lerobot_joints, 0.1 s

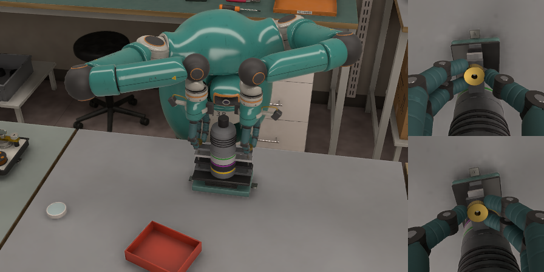R joints 100 71 -61 127 109 -96 -66, 353 -170 150, -1 0 -100, -83 56 1, 17, tips 0 -18 146, 12 17 147, -12 16 147. L joints 117 34 -76 92 -73 90 49, 417 -43 150, -1 -1 -100, 83 -56 -1, 16, tips 0 17 146, 12 -17 147, -12 -15 147. Torso joints 462. Base. Camera 1516 -469 1051, -78 21 -59, 27 96 -2
{"right_j1.pos": 100.2, "right_j2.pos": 71.5, "right_j3.pos": -60.9, "right_j4.pos": 126.6, "right_j5.pos": 109.0, "right_j6.pos": -95.7, "right_j7.pos": -65.9, "right_grip.pos": 13, "right_thumb_x.pos": 0.0, "right_thumb_y.pos": -17.6, "right_thumb_z.pos": 145.6, "right_index_x.pos": 11.5, "right_index_y.pos": 16.6, "right_index_z.pos": 146.9, "right_middle_x.pos": -11.5, "right_middle_y.pos": 15.9, "right_middle_z.pos": 146.6, "left_j1.pos": 116.8, "left_j2.pos": 33.8, "left_j3.pos": -75.7, "left_j4.pos": 91.7, "left_j5.pos": -72.7, "left_j6.pos": 90.3, "left_j7.pos": 49.4, "left_grip.pos": 12, "left_thumb_x.pos": 0.0, "left_thumb_y.pos": 16.8, "left_thumb_z.pos": 145.9, "left_index_x.pos": 11.5, "left_index_y.pos": -16.5, "left_index_z.pos": 147.0, "left_middle_x.pos": -11.5, "left_middle_y.pos": -15.1, "left_middle_z.pos": 147.2, "t1.pos": 461.7, "forward.pos": 0.0, "left.pos": 0.0, "turn_left.pos": 0.0}

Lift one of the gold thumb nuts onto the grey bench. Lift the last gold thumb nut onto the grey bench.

{"right_j1.pos": 100.1, "right_j2.pos": 71.5, "right_j3.pos": -61.0, "right_j4.pos": 126.6, "right_j5.pos": 108.9, "right_j6.pos": -95.6, "right_j7.pos": -65.9, "right_grip.pos": 0, "right_thumb_x.pos": 0.0, "right_thumb_y.pos": -8.6, "right_thumb_z.pos": 142.6, "right_index_x.pos": 11.5, "right_index_y.pos": 10.6, "right_index_z.pos": 144.9, "right_middle_x.pos": -11.5, "right_middle_y.pos": 10.9, "right_middle_z.pos": 144.6, "left_j1.pos": 116.9, "left_j2.pos": 33.8, "left_j3.pos": -75.7, "left_j4.pos": 91.7, "left_j5.pos": -72.7, "left_j6.pos": 90.3, "left_j7.pos": 49.4, "left_grip.pos": 0, "left_thumb_x.pos": 0.0, "left_thumb_y.pos": 11.8, "left_thumb_z.pos": 143.9, "left_index_x.pos": 11.5, "left_index_y.pos": -12.5, "left_index_z.pos": 145.0, "left_middle_x.pos": -11.5, "left_middle_y.pos": -11.1, "left_middle_z.pos": 145.2, "t1.pos": 461.7, "forward.pos": 0.0, "left.pos": 0.0, "turn_left.pos": 0.0}
